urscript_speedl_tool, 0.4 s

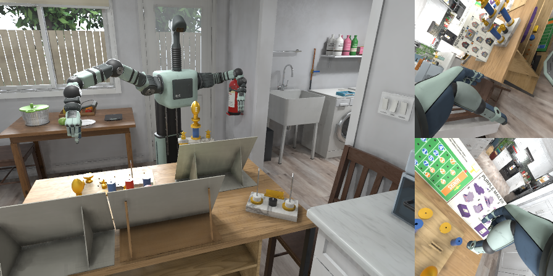R -540 392 1057, 0 100 -1, 27 -1 -96, 32, tips 13 9 105, 13 70 105, 5 37 63, -8 34 56. L 230 458 1857, 1 100 0, 11 0 99, 81, tips 13 10 103, 18 -89 104, 3 -90 105, -11 -90 102. Base. Camera 1507, 0 34 94, 100 -1 0

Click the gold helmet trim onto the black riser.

speedl(in_tool([-0.001, 0.000, 0.001, 0.00, 0.00, 0.00]), a=5) # right
rq_move(153) # right
set_thumb([0.000, 0.000, 0.000]) # right
set_index([0.000, 0.000, 0.000]) # right
set_middle([0.000, 0.000, 0.000]) # right
set_ring([0.000, 0.000, 0.000]) # right
speedl(in_tool([0.000, 0.001, 0.000, 0.00, 0.00, 0.00]), a=5) # left
rq_move(0) # left
set_thumb([0.000, 0.000, 0.000]) # left
set_index([0.000, 0.000, 0.000]) # left
set_middle([0.000, 0.000, 0.000]) # left
set_ring([0.000, 0.000, 0.000]) # left
set_base([-0.022, -0.086, 0.001])
